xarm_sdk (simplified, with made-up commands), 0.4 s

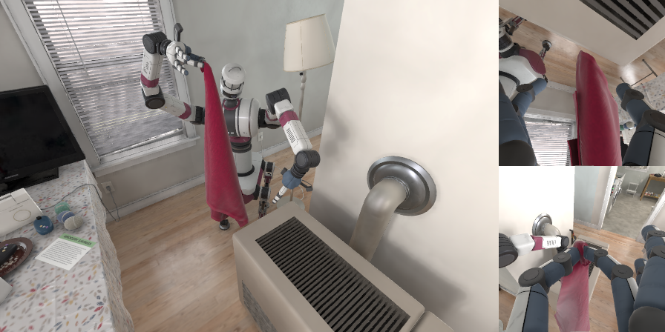R 631 21 1449, 38 89 -25, 92 -35 16, 0, tips 0 -10 144, 23 78 145, 0 6 147, -23 78 145. L 664 324 911, -11 -42 -90, 95 -32 4, 89, tips 0 54 145, 23 -101 130, 0 -53 147, -23 -102 129. Camera 1455 346 1615, -80 -16 -57, -18 98 -3
right.set_servo_cartesian([631.2, 21.2, 1449.3, 148.2, -72.9, 99.8])
right.set_gripper_position(0)
right.move_thumb(0.0, -10.2, 143.6)
right.move_index(23.0, 78.0, 145.3)
right.move_middle(0.0, 5.5, 147.5)
right.move_ring(-23.0, 78.0, 145.3)
left.set_servo_cartesian([663.6, 324.2, 910.6, 177.6, 25.6, 70.4])
left.set_gripper_position(601)
left.move_thumb(0.0, 54.1, 145.2)
left.move_index(23.0, -101.3, 130.5)
left.move_middle(0.0, -52.8, 146.7)
left.move_ring(-23.0, -102.1, 129.5)

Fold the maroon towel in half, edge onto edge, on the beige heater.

right.set_servo_cartesian([641.2, 21.1, 1473.5, 150.4, -72.9, 97.8])
right.move_thumb(0.0, 17.0, 127.3)
right.move_index(23.0, 77.9, 145.3)
right.move_middle(0.0, -38.4, 111.7)
right.move_ring(-23.0, 77.9, 145.4)
left.set_servo_cartesian([664.9, 324.6, 933.8, 178.2, 25.8, 70.6])
left.set_gripper_position(606)
left.move_thumb(0.0, 54.6, 145.2)
left.move_index(23.0, -102.8, 129.8)
left.move_middle(0.0, -52.9, 147.0)
left.move_ring(-23.0, -102.9, 128.6)
